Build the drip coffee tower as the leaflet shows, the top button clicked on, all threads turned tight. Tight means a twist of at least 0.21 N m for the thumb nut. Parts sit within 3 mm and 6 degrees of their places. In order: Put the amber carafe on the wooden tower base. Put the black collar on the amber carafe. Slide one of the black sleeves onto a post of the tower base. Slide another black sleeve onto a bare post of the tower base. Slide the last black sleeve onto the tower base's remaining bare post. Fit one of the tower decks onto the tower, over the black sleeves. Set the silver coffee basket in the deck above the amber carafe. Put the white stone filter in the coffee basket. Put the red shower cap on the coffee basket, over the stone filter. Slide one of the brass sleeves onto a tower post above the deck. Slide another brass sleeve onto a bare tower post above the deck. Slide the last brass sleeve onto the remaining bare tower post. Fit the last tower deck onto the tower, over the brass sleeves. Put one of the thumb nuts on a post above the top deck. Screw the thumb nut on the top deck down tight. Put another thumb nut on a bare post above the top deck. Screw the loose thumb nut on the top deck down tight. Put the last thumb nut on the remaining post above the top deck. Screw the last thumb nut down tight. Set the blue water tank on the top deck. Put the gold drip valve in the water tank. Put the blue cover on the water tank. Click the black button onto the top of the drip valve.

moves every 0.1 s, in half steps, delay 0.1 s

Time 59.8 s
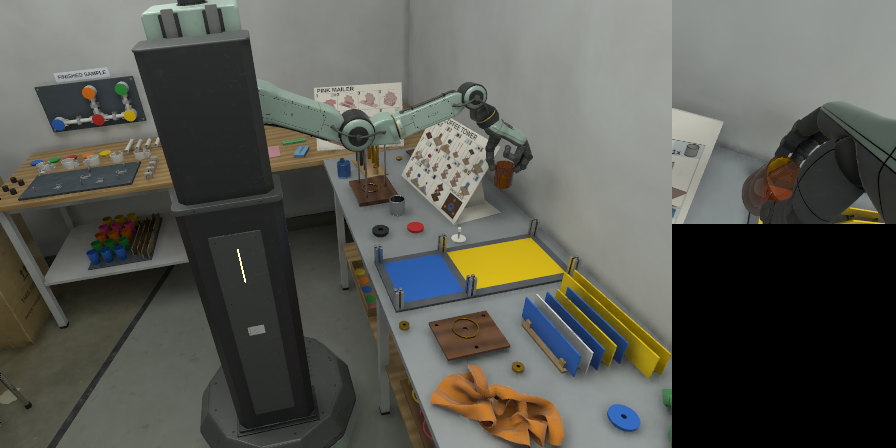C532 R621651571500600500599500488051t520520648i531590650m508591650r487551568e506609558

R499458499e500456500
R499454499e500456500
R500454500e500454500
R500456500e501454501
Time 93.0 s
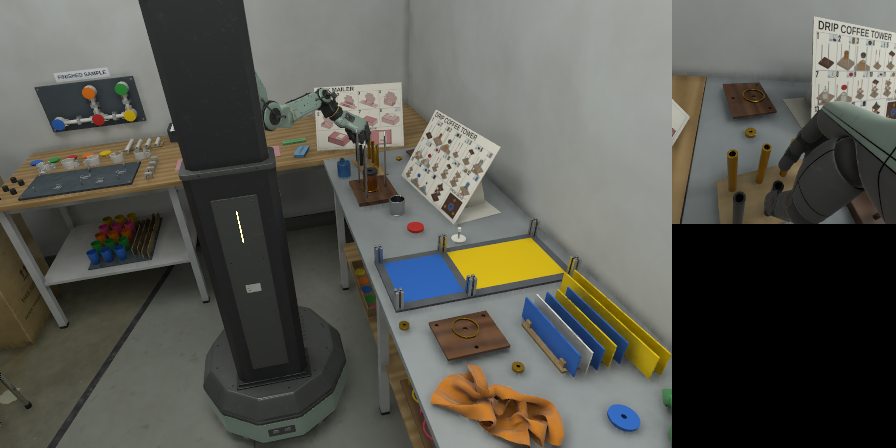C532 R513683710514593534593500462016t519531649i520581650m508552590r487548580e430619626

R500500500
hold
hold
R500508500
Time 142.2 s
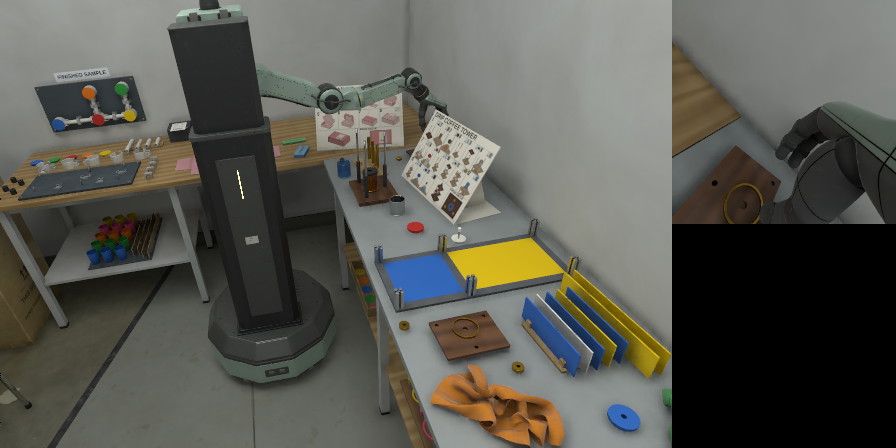C532 R592678723500600500590500543055t519519649i531593650m508594650r487548580e484628682

R500532500e501534501
R500534500e501536501
R500536500e501538501
R500538500e500538500
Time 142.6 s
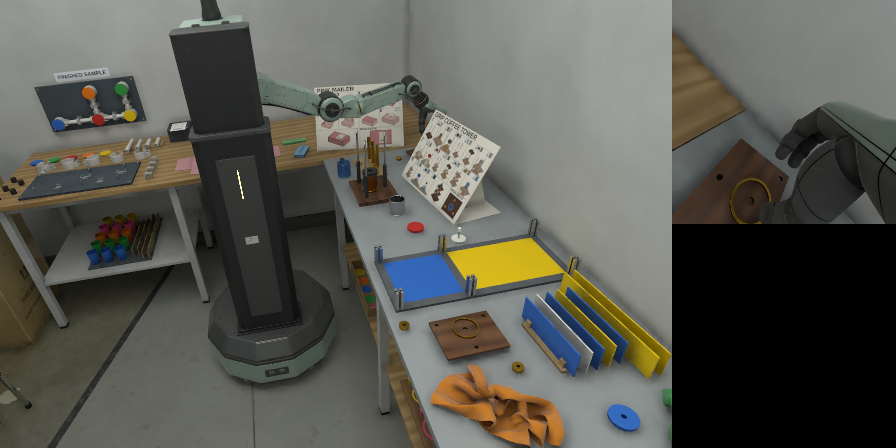C532 R592686723500600500590500543055t519519649i531593650m508594650r487548580e484636682

R500536500e500538500
R499538499e500538500
R499536499e500536500
R500534500e501534501
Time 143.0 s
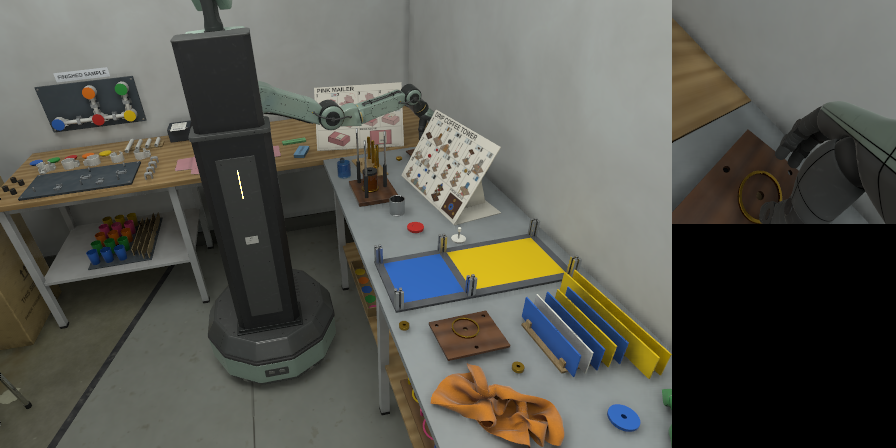C532 R592694723500600500590500543055t519519649i531593650m508594650r487548580e484644682

R499532501e501536501
R499528501e501536501
R500522500e501532501
R500512500e501520501
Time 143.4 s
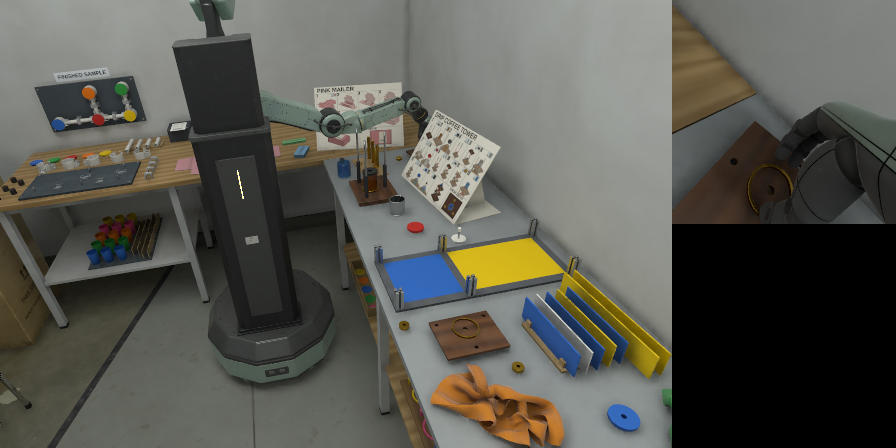C532 R592701723500600500590500543055t519519649i531593650m508594650r487548580e484652682

R500504500e501506501
hold
R499502499
hold
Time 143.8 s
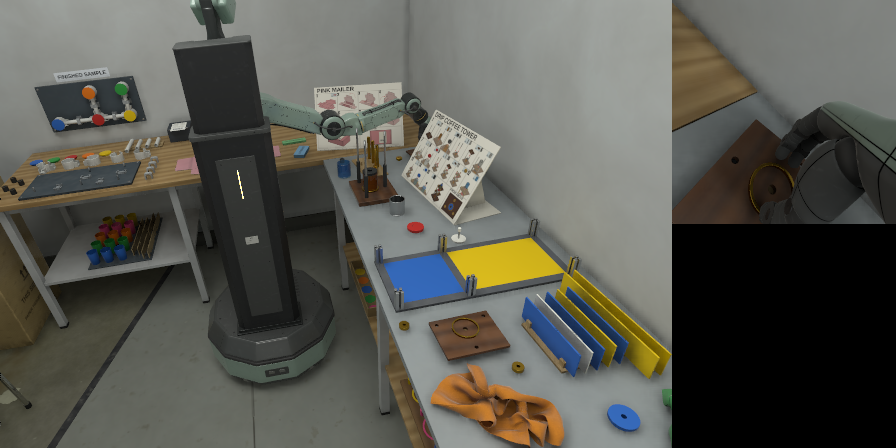C532 R592701723500600500590500543055t519519649i531593650m508594650r487548580e484653682

hold
R499504499499498501500
R497508497
R497510497
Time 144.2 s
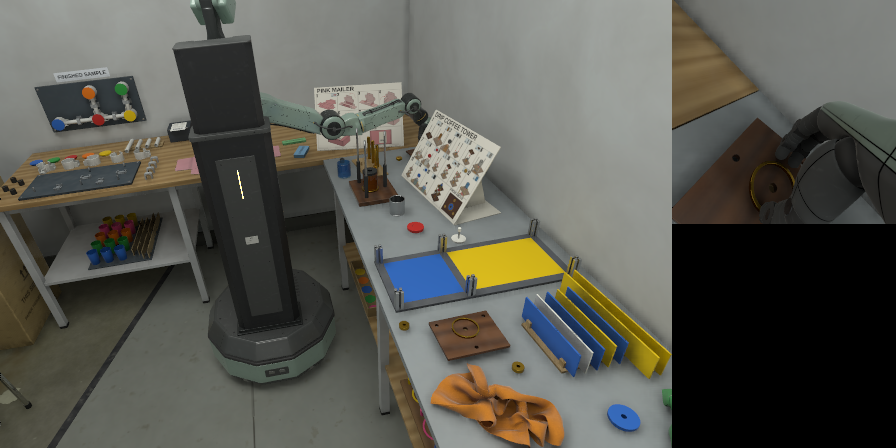C532 R592702723500600500590500544055t519519649i531593650m508594650r487548580e484653682

R499512499
hold
hold
Rt500502500i500498500m500498500
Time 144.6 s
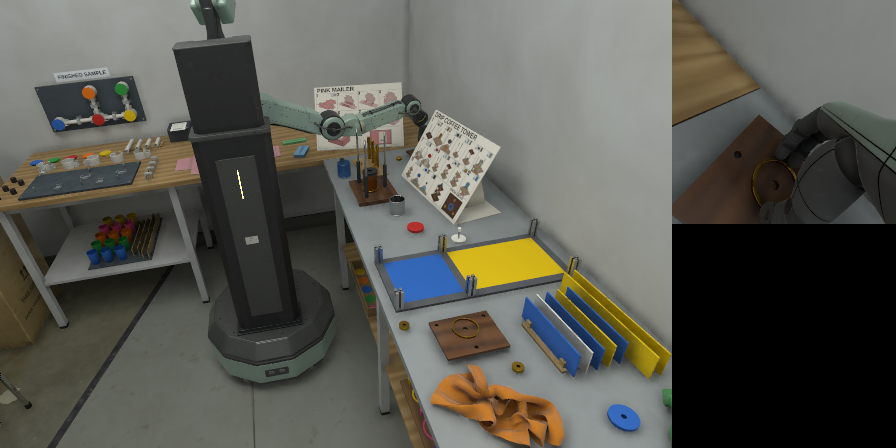C532 R592703722500600500590501544055t519519649i531593650m508594650r487548580e484653682

Rt500505500i500499500m500495500
Rm500499500
Rt500505500m500501500
Rt500505500
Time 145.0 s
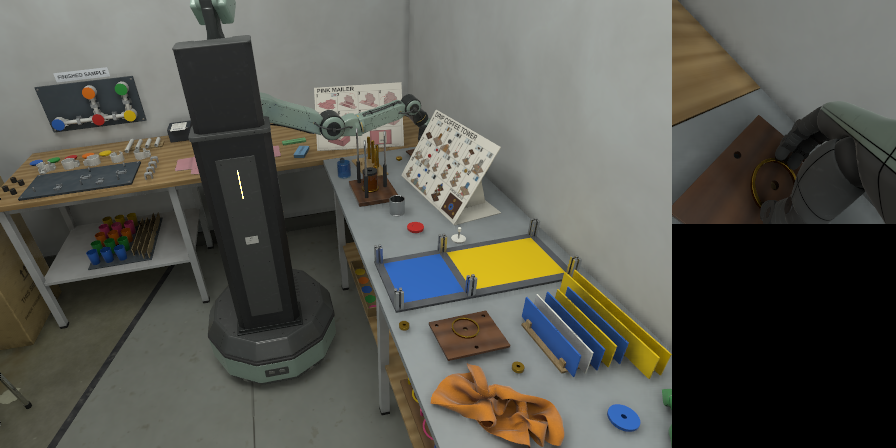C532 R592703722500600500590501543052t519522649i531593650m508593650r487548580e484653682

hold
Rt500504500
Rt500505500
hold
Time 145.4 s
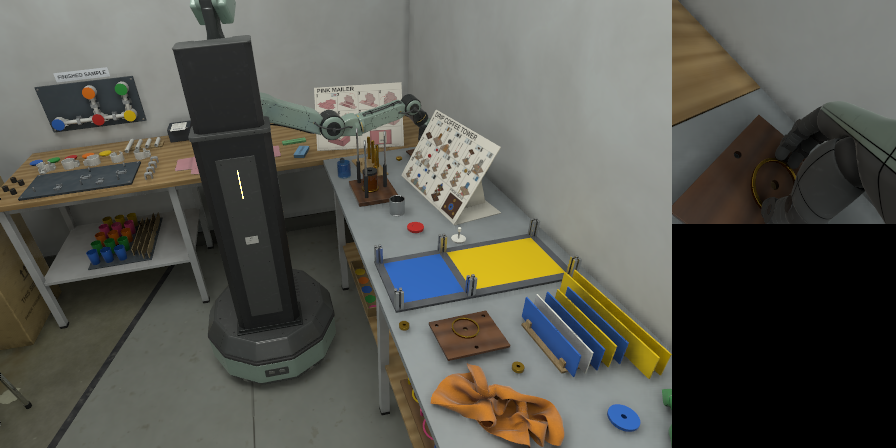C532 R591703722499600500590501543049t519525649i531593650m508593650r487548580e484653682

Rt500504500
Rt500505500
hold
Rt501505499i500497500m500498500r500500499
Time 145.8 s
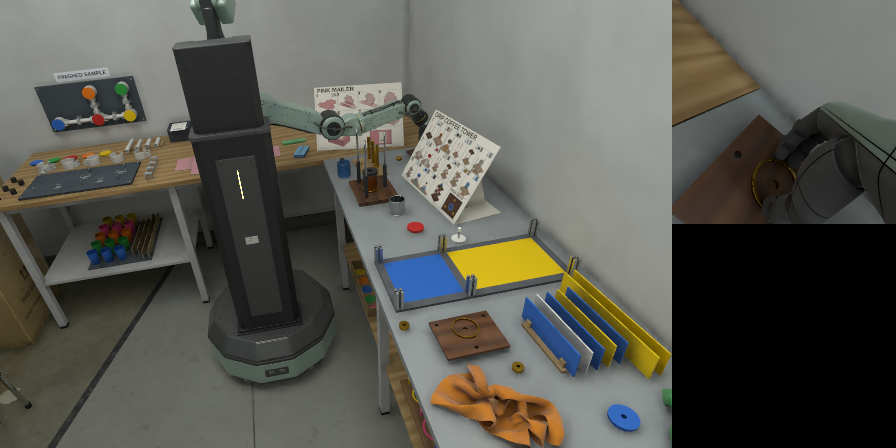C532 R591703722499600500590501543047t519527649i531593650m508594650r487548580e484653682

Rt501514497i499492499m500493499r500500497
Rt502523493i499488498m500488497r500500496
Rt502526493i499489498m500487497r500500496
Rr500500496
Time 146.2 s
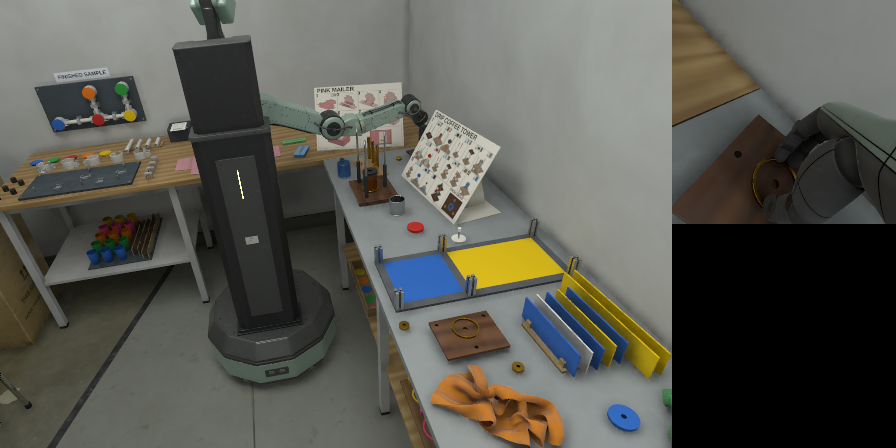C532 R592703722500600500590500543045t519528649i531589650m508594650r487548576e484653682

Rt503525493r500500497
Rr500500497
Rr500501497
hold
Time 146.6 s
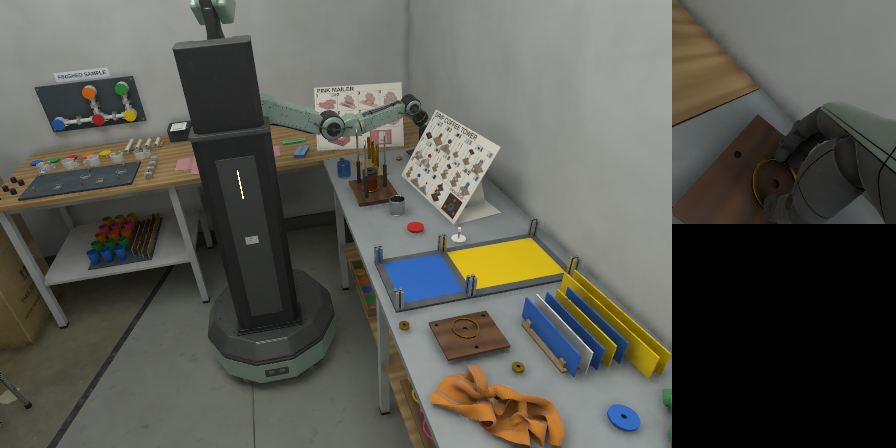C532 R592703722500600500590500543045t519528649i531589650m509594650r487549572e484653682

Rr500501497
hold
Rr500501497
hold
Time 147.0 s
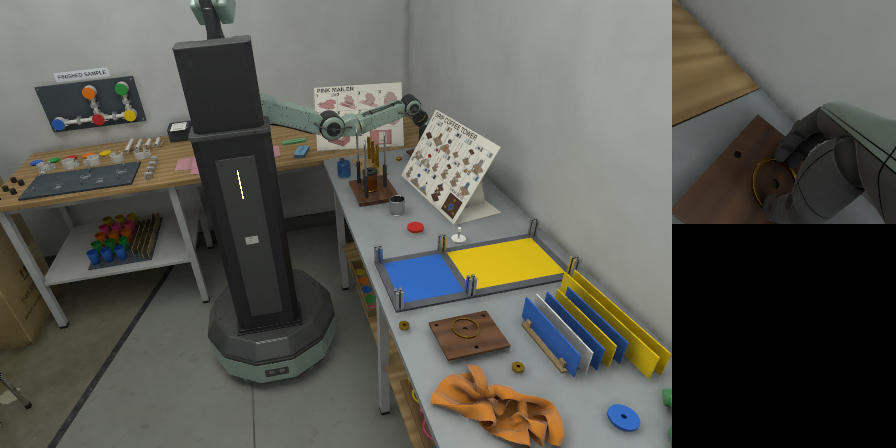C532 R592703722500600500590500543045t518528649i531589650m509594650r486550569e484653682

R499504499
R499498499r500502499
R500488500
R500474500
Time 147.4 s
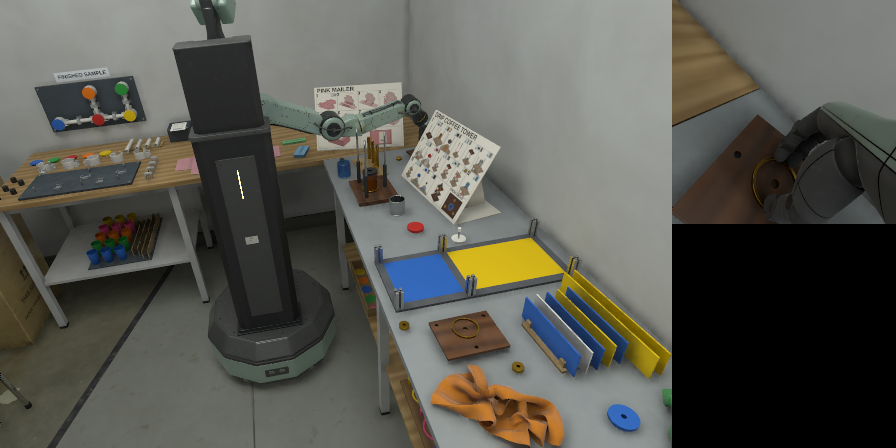C532 R592702722500600500590501543044t518528649i531589650m509594650r486552567e484653682

R499462501
R499466501
R500476500
R500486500
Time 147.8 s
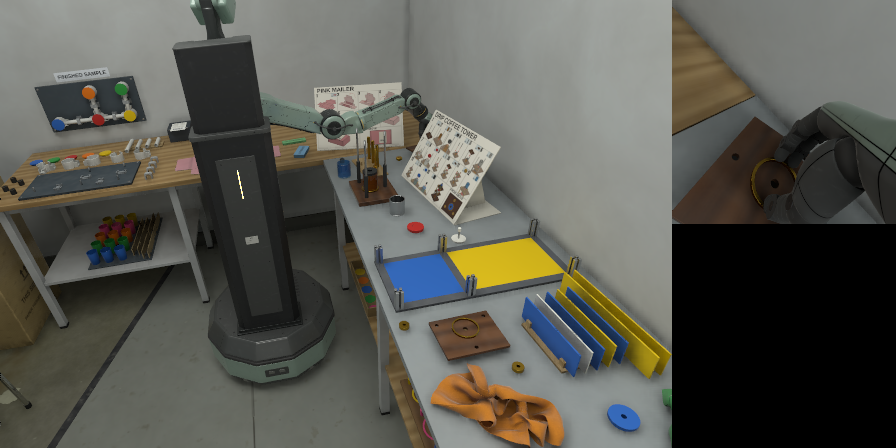C532 R591696722500600500590500543044t519528649i531589650m509594650r486552567e485652682

hold
hold
hold
R500498500
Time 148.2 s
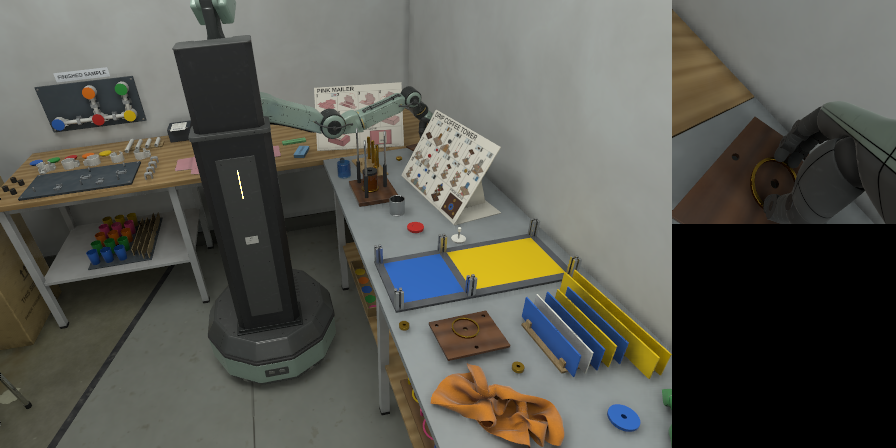C532 R591695722500600500590501543044t519528649i531589650m509594650r486552567e485651682

R500494500
R499486499e499490499
R499476499e499480499
R500470500e500472500
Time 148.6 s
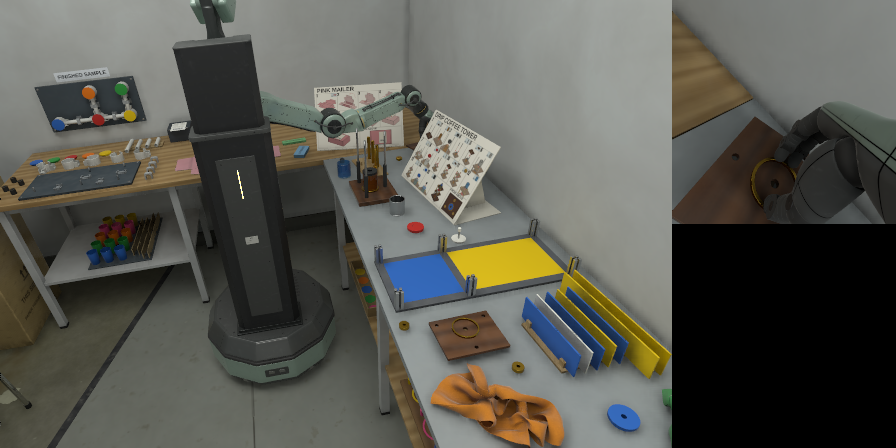C532 R591692722500600500590501543044t519528649i531589650m509594650r486552567e485649682

R500466500e500468500
R500460500e500464500
R500454500e500462500
R500458500e500464500
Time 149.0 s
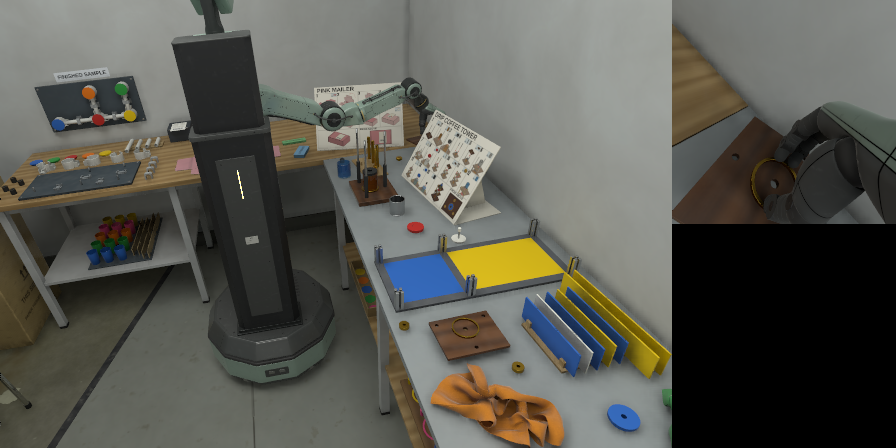C532 R591684722500600500590501543044t519528649i531589650m509594650r486552567e485642682

R500462500e500466500
R499468499e497468500
R500462500e497464500
R500462500e500464500
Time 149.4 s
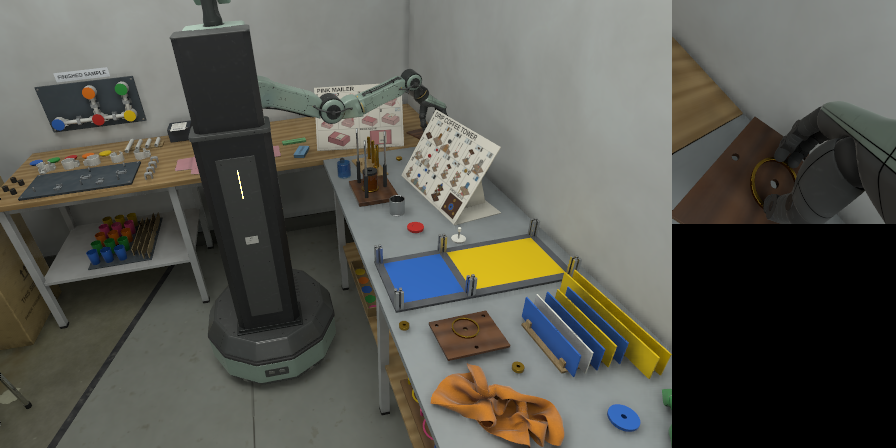C532 R592676722500600500590500543044t519528649i531589650m509594650r486552567e485634682

R500468500e499468501
R497470500e497470500
R500462500e497464500
R500460500e500462500
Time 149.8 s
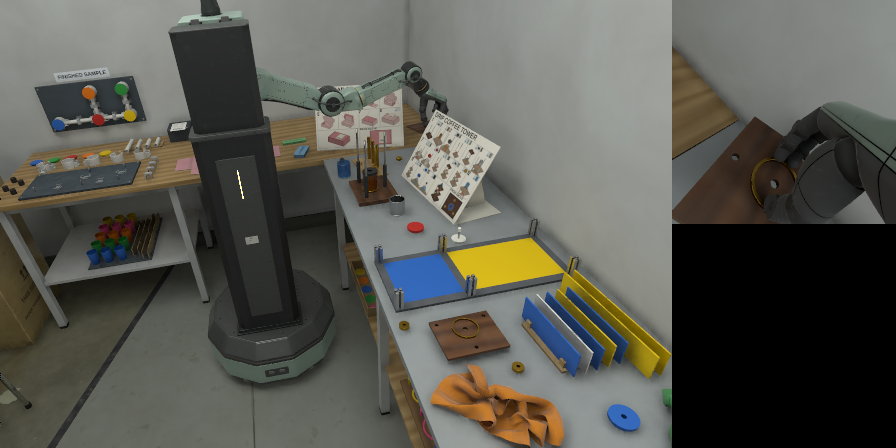C532 R592668722500600500590500543044t519528649i531589650m509594650r486552567e485626682

R499466499e499466499
R499466499e497466500
R500462500e499464501
R500460500e500464500
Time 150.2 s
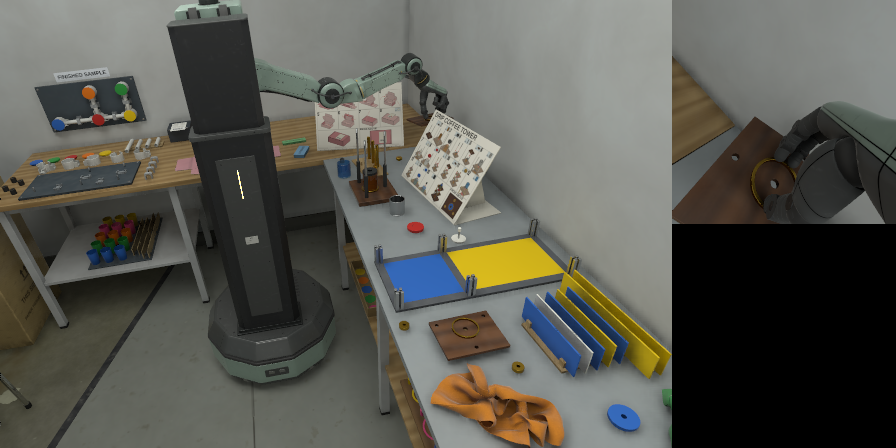C532 R592660722500600500590500543044t519528649i531589650m509594650r486552567e485619682

R499464501e499466501
R500464500e499466501
R500466500e500466500
R500466500e499468499
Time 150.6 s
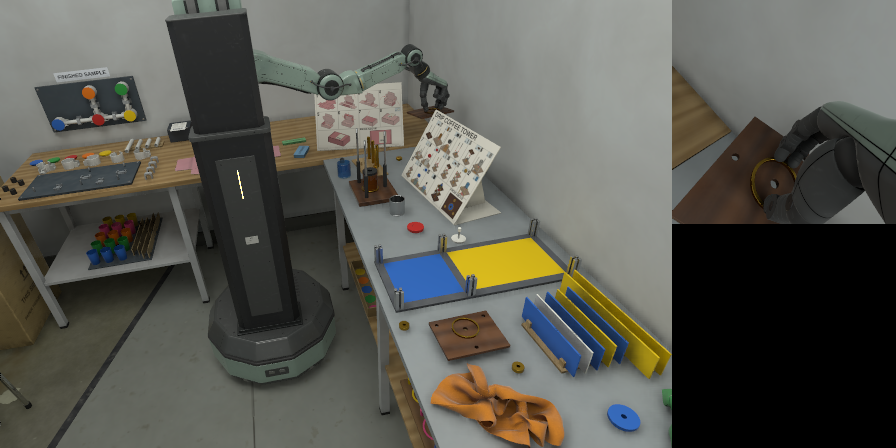C532 R592653722500600500590501543044t519528649i531589650m509594650r486552567e485611682

R500468500e497468500
R499468499e497468500
R499464499e497466500
R500464500e497466500
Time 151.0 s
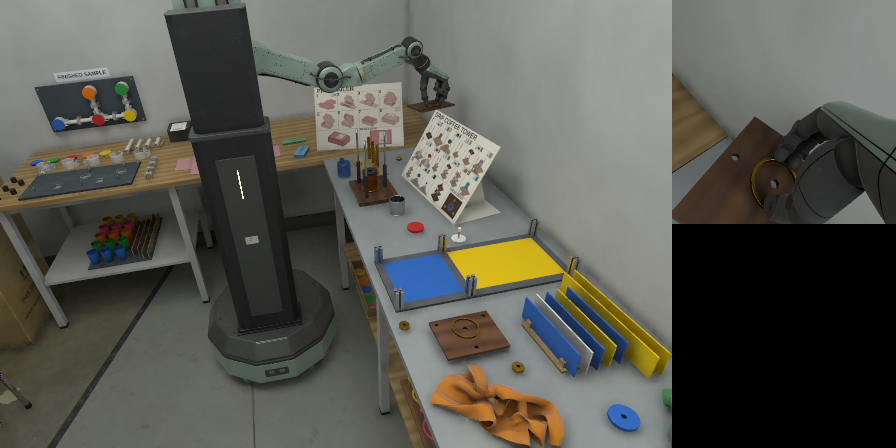C532 R591646722500600500590500543044t519528649i531589650m509594650r486552567e485604682

R500464500e499466501
R499466501e499466501
R499462501e499466501
R499466499e499466499
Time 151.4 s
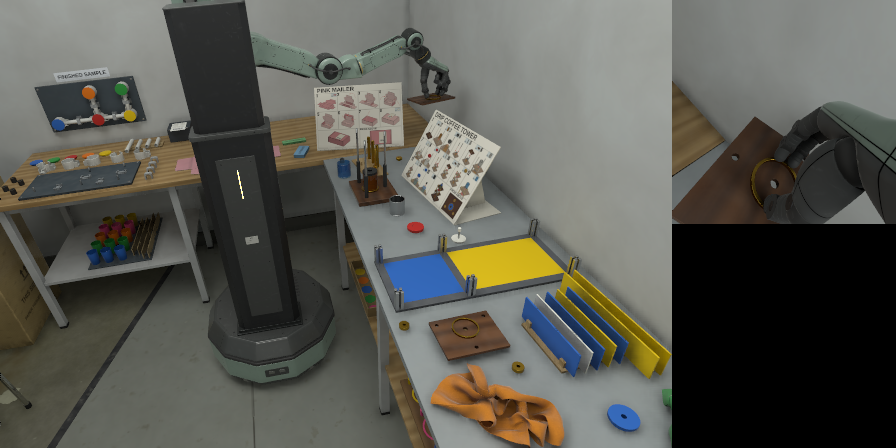C532 R591638722500600500590501543044t519528649i531589650m509594650r486552567e485596682

R499464499e499464499
R500460500e500462500
R500462500e500464500
R500466500e497466500
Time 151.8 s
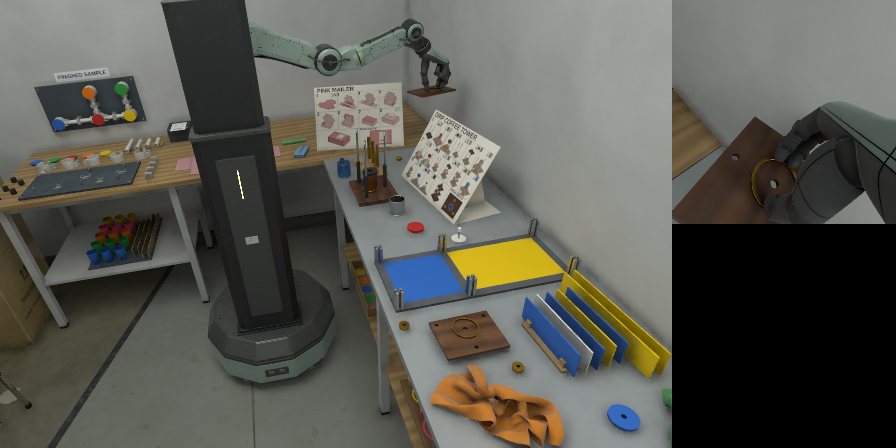C532 R592630722500600500590500543044t519528649i531589650m509594650r486552567e485588682

R500466500e497466500
R500464500e499466501
R499464499e497468500
R499464499e497466500
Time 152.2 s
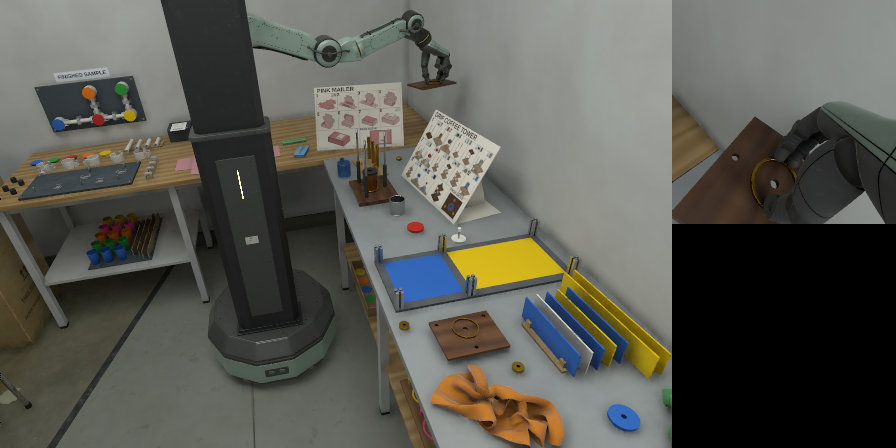C532 R592623722500600500590500543044t519528649i531589650m509594650r486552567e485581682

R500464500e499464501
R499466501e499466501
R499464501e497466500
R500464500e499464499
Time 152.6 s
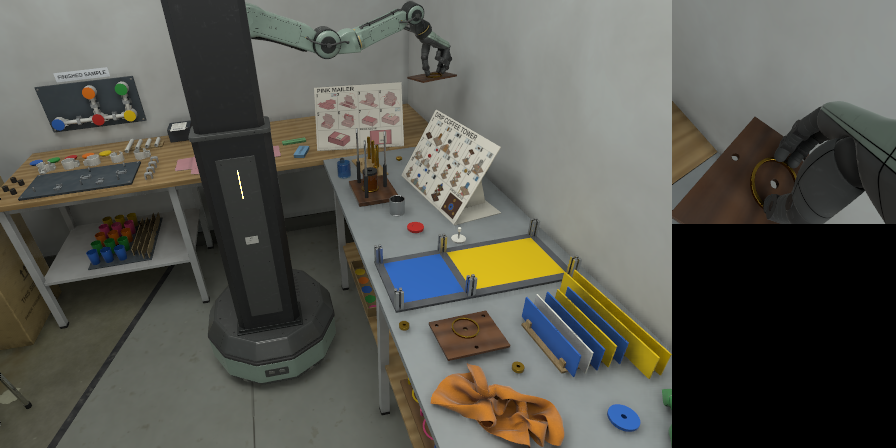C532 R591615722500600500590501543044t519528649i531589650m509594650r486552567e485573682

R499462499e500464500
R499462499e499464499
R500462500e500464500
R500468500e500466500
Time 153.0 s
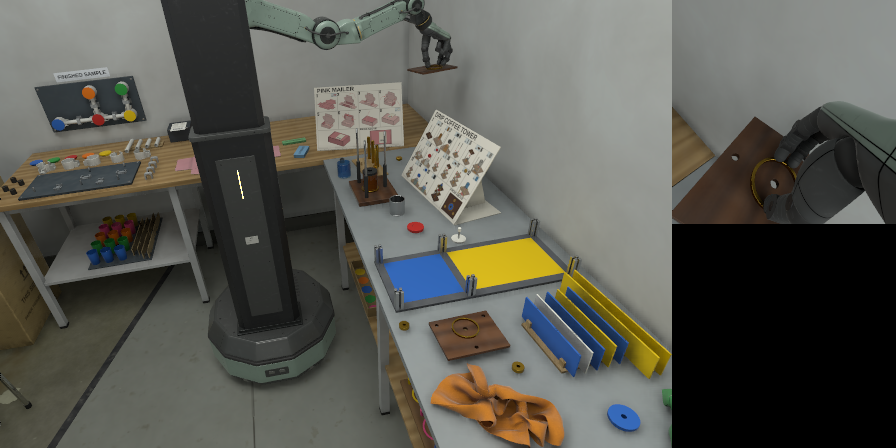C532 R592607722500600500590500543044t519528649i531589650m509594650r486552567e485565682

R500474500e497470500
R500480500e497472500
R499486499e497484500
Re497494500
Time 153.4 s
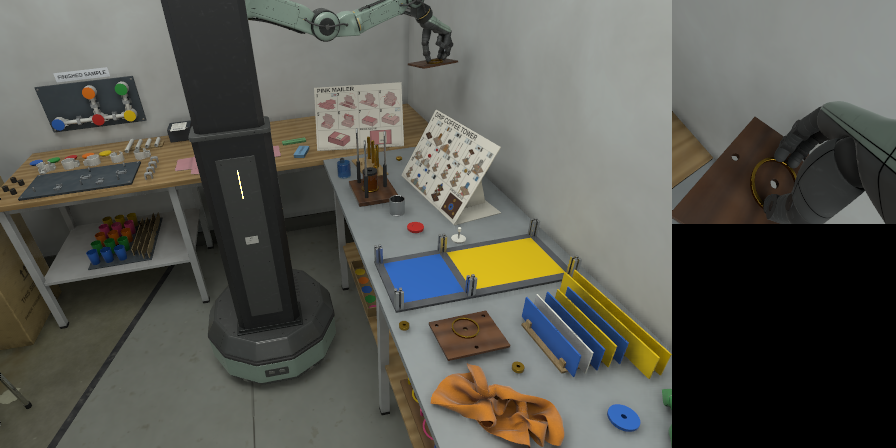C532 R592603722500600500590500543044t519528649i531589650m509594650r486552567e485560682

hold
hold
hold
R490500493500506500500
